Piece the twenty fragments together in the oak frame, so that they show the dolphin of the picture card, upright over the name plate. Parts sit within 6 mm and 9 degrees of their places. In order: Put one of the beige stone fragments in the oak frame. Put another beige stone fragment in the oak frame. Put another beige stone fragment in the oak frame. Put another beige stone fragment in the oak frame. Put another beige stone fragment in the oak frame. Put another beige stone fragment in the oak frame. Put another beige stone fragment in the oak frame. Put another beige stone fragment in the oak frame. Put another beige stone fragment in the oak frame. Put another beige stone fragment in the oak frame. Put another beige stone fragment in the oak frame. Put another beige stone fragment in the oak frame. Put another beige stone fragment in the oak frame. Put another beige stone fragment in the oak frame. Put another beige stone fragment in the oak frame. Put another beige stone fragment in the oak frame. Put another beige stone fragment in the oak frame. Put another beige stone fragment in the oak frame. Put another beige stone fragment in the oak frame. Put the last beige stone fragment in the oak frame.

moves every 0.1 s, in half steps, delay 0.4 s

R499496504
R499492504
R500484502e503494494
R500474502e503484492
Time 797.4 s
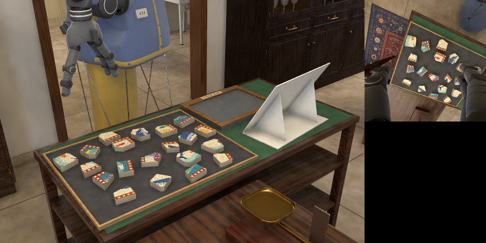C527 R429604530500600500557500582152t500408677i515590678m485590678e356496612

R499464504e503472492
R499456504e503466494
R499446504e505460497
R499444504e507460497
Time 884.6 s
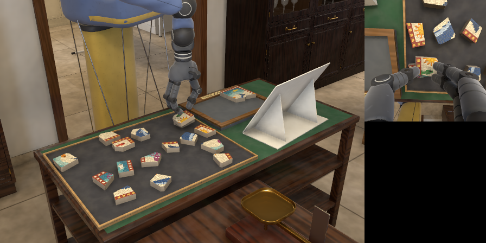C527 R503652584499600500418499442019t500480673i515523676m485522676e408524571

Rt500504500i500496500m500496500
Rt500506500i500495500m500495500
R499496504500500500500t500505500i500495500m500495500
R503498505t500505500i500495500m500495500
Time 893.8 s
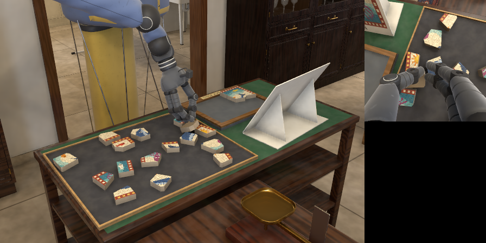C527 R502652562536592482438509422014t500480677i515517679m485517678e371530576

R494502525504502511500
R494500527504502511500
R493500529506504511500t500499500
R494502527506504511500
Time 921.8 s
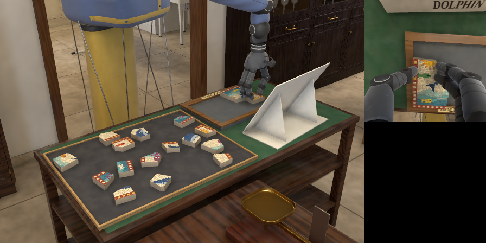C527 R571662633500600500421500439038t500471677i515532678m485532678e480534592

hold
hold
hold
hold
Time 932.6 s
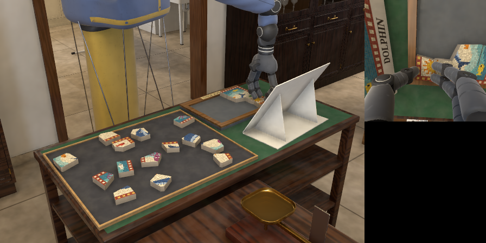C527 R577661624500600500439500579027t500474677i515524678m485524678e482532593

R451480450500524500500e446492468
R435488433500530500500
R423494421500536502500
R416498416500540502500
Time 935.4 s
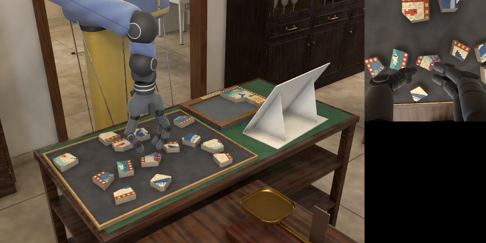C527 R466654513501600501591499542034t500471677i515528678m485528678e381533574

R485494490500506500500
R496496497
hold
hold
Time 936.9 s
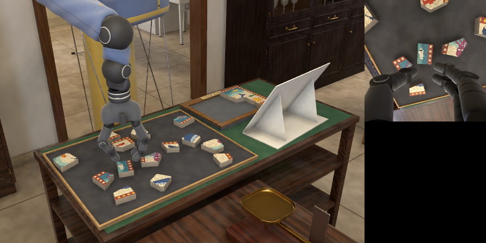C527 R454653502500600501597499525034t500471677i515528678m485528678e379533574

R492524529t500498500i500501500m500500501
R495524521
R498522512t500497501
R497516506m500501500
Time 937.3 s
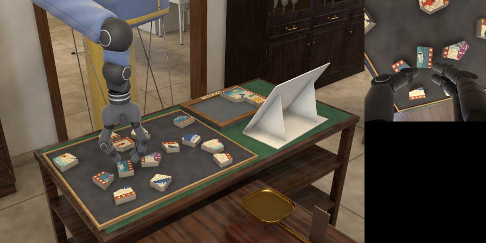C527 R453656506500600500597500524028t500475676i515525678m485525678e375535575

R499508504
R500504502
hold
hold
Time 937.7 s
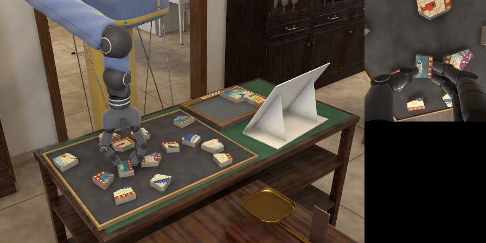C527 R452662509500600500597500524030t500473676i515526678m485525678e374537575

Rt500505500i500496500m500495500
hold
Rt500506500i500496500m500495500
R499498504t500506500i500496501m500494500
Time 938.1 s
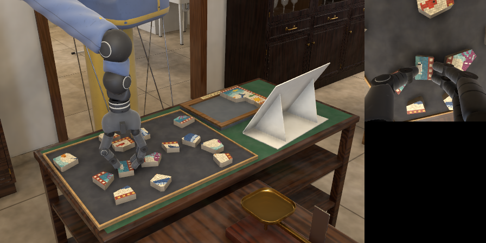C527 R452663509500600500597500524030t500473677i515526678m485526678e374537575

Rt500501500i500496501m500494500
Ri500499500m500499499
Rt500506498i500497498m500495498
Rt500511496i500494497m500492497
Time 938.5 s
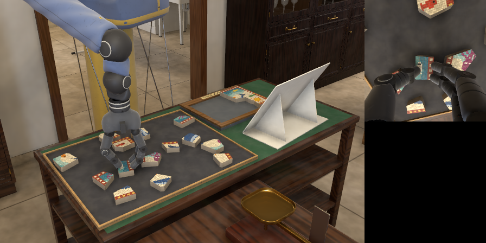C527 R452663509501600500597500524021t500478678i515521679m485522679e374537575

Rt500515494i500491496m500489496
Rt500514495i500491497
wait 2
R499484504
R501468506
R508454515500496500500
R514448528502490502500
R525456548502480502500
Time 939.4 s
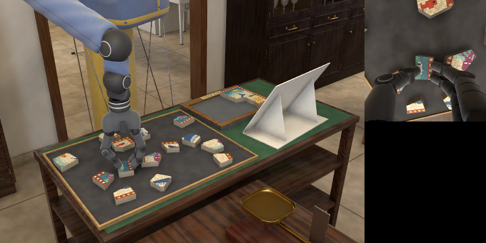C527 R452663509500600500597500524021t500478677i515521678m485522679e374537575

R538468569500472500500e502490498
R551482589500464500500e511490496
R559492602502458500500
R564496611502454500500
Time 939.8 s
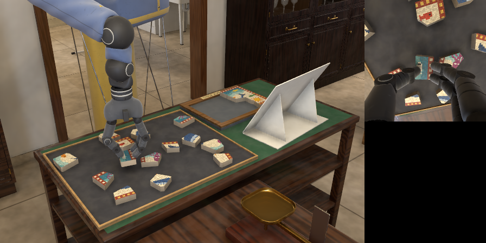C527 R456654515500600500595500532021t500478677i515521678m485522679e372535576

R562498611502454500500
R562498611502454500500e538498492
R562496611502452500500e544498493
R562494611502454498500e544500493
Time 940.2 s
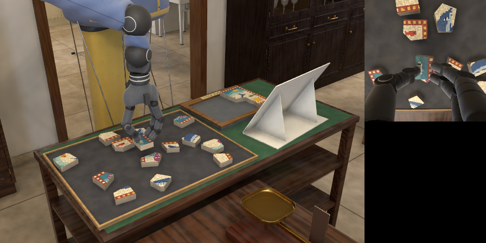C527 R469652535500600500581500559021t500478677i515521678m485522679e374533575

R562496611502454498500e552500490
R562496611502454500500e562498493
R564498611502454500500e570504492
R564498609502454500500e574506495
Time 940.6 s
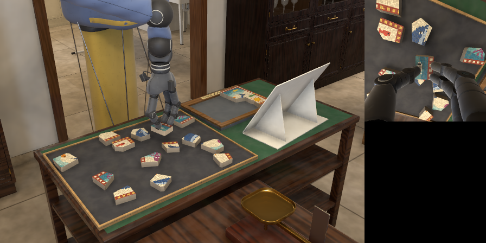C527 R483652558500600500555500583021t500478677i515521678m485522679e382533573

R562498611500454500500e580502496
R562496611500454498500e579500498
R562494609502454498500e585504501
R562496611502454500500
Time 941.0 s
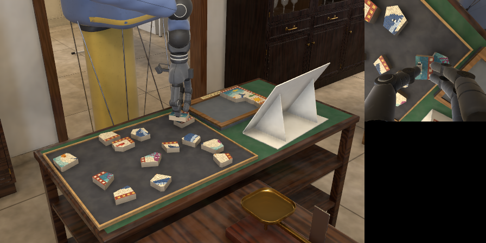C527 R498652582500600500523500597021t500478677i515521678m485522679e397532572

R562498611502454500500
R562498609500456500500
R561500606500456500500
R556506600502458498500
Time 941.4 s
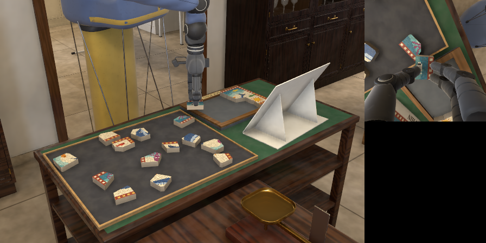C527 R512652605500600500488500599021t500478677i515521678m485522679e417532572

R549510586502464498500
R536510566500474500500
R527510551500480500500
R517508533502486498500
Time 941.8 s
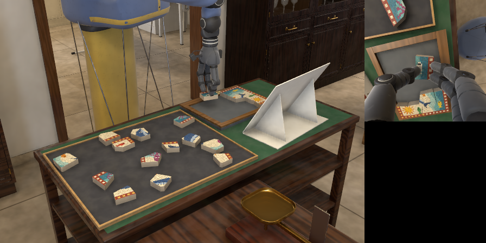C527 R526653627500600500456500590021t500478677i515521678m485522679e439535575

R509504520502492498500
R502500510
R501498506
Re521440507
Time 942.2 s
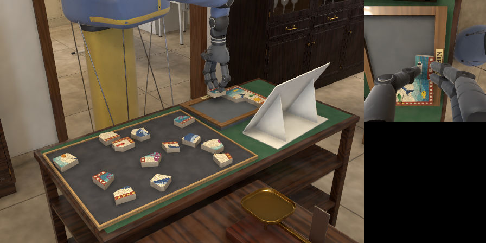C527 R533656638500600500442500582021t500478677i515521678m485522679e450537578

Re519442507
Re519440507
Re519440507
R498498502498500500500
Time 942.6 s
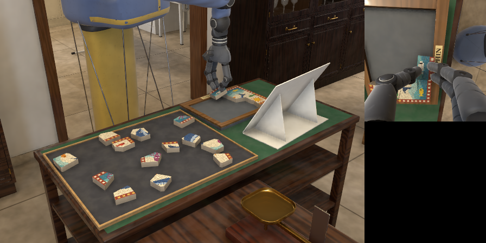C527 R534656639500600501441499581015t500481676i515513675m485524679e451538579

hold
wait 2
R500496500500498500500
R503496496500496500500
R503500494
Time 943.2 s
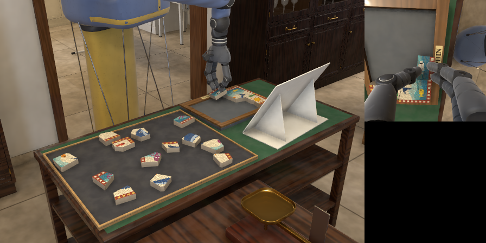C527 R534656639500600500441500581015t500481676i515513675m485525679e451538579

R502504498e517444505
R500506502
R501502504
R495508503
R498504500
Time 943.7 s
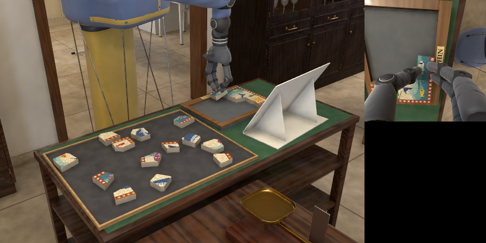C527 R534657638500600500440500580015t500481676i515513675m485525679e453533579

R500506502
R499506504
R501506506
R501504508
